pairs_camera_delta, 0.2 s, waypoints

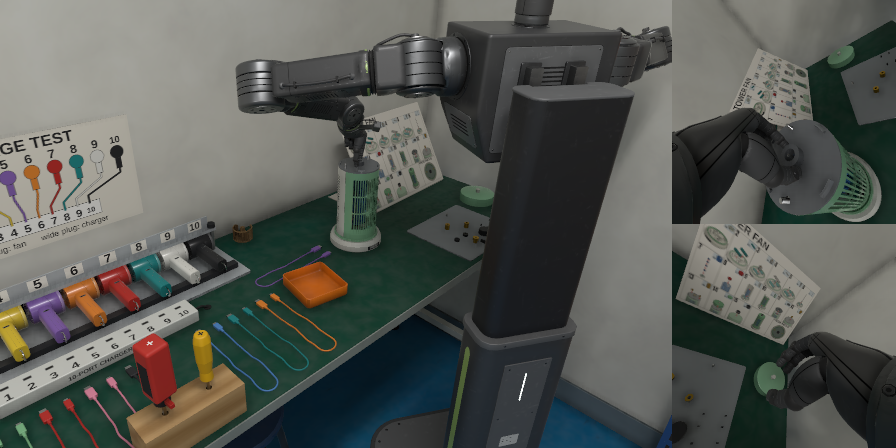R 466 -240 1564, -1 89 46, -39 -43 82, 31, tips 12 18 104, 20 61 105, 5 61 105, -8 34 55, -19 34 49. L 62 -176 1435, -1 87 49, -27 47 -84, 17, tips 13 -17 104, 13 -55 106, 6 -38 56, -8 -35 50, -19 -34 45. Base. Camera 1582, 2 -88 -48

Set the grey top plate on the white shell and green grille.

R: position x=-18 y=+71 z=-20 rotation rx=+0.3 ry=-1.3 rz=-0.2 grip=+1 thumb thumb_x=+0 thumb_y=-1 thumb_z=+0 middle middle_x=+0 middle_y=+0 middle_z=+0 ring ring_x=+0 ring_y=+0 ring_z=+0 little little_x=+0 little_y=+0 little_z=-1 | L: position x=+0 y=-2 z=-1 rotation rx=-0.1 ry=+0.0 rz=+0.0 grip=+7 thumb thumb_x=+0 thumb_y=+5 thumb_z=+0 index index_x=+0 index_y=-9 index_z=-1 middle middle_x=+0 middle_y=+1 middle_z=+2 ring ring_x=+0 ring_y=+0 ring_z=+1 little little_x=+0 little_y=+0 little_z=+0 | base forward=+0 left=+0 turn_left=+0.0
